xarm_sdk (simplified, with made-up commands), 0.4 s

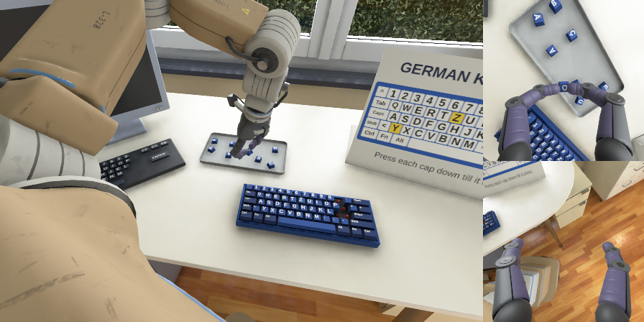R 316 -384 280, 60 13 -79, 8 -99 -11, 126, tips 0 -74 146, 0 74 147. L 403 371 53, 8 24 -97, 100 2 9, 10, tips 0 13 130, 0 -13 131. Base. Head 46 46. Camera 81 58 480, 48 50 -72, 72 -69 0
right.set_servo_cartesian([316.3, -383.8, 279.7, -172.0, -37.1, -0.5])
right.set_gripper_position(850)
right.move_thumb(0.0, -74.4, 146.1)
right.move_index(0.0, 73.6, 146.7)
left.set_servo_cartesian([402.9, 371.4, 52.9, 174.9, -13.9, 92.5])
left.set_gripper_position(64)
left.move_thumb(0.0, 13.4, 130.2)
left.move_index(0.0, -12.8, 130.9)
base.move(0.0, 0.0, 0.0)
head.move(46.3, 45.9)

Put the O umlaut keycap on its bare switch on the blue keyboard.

right.set_servo_cartesian([316.4, -384.0, 279.7, -172.1, -37.2, -0.5])
left.set_servo_cartesian([407.0, 312.0, 65.8, 170.3, -0.3, 120.1])
left.set_gripper_position(0)
left.move_thumb(0.0, 11.2, 128.9)
left.move_index(0.0, -8.4, 128.7)
base.move(0.1, -0.1, 0.0)
